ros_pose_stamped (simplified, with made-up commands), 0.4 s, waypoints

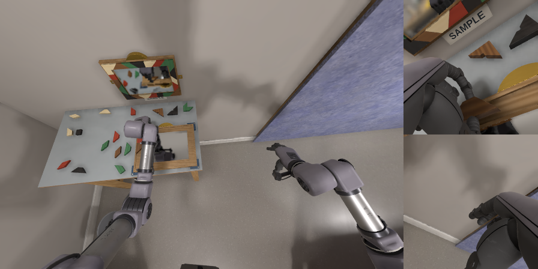R 396 -305 140, 0 0 -100, 100 0 0, 96, tips 15 -12 123, 26 105 124, 5 106 125, -16 106 122, -40 102 103. L 565 331 36, -2 0 -100, -93 -36 2, 13, tips 15 -26 108, 22 -63 110, 5 -45 62, -12 -43 55, -28 -40 50. Base. Head 4 65. Camera 220 4 759, 42 3 -91, 7 -100 0
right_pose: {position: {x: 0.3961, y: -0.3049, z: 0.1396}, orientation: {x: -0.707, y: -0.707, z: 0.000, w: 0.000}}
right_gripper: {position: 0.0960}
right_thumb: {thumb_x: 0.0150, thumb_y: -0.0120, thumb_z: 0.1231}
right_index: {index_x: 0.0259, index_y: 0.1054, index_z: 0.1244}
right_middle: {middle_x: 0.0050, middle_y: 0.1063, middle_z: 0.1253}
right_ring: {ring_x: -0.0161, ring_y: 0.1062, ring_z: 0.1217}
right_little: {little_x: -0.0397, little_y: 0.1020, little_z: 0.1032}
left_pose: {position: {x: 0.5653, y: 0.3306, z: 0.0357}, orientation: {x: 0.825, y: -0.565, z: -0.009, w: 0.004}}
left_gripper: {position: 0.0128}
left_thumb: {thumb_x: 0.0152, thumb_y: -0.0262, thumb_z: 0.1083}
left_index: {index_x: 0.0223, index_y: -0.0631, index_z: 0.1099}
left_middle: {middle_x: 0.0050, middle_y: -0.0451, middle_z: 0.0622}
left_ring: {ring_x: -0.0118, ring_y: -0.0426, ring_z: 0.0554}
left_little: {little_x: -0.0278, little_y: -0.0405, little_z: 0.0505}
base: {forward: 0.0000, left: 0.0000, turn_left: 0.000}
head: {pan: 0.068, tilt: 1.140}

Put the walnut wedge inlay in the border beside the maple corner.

right_pose: {position: {x: 0.3962, y: -0.3050, z: 0.1396}, orientation: {x: -0.707, y: -0.707, z: 0.000, w: 0.000}}
left_pose: {position: {x: 0.5642, y: 0.3293, z: 0.0197}, orientation: {x: 0.821, y: -0.570, z: -0.032, w: 0.027}}
left_gripper: {position: 0.0000}
left_thumb: {thumb_x: 0.0172, thumb_y: -0.0377, thumb_z: 0.1041}
left_index: {index_x: 0.0214, index_y: -0.0512, index_z: 0.1042}
left_ring: {ring_x: -0.0116, ring_y: -0.0426, ring_z: 0.0554}
left_little: {little_x: -0.0274, little_y: -0.0398, little_z: 0.0512}
base: {forward: 0.0000, left: 0.0001, turn_left: 0.000}
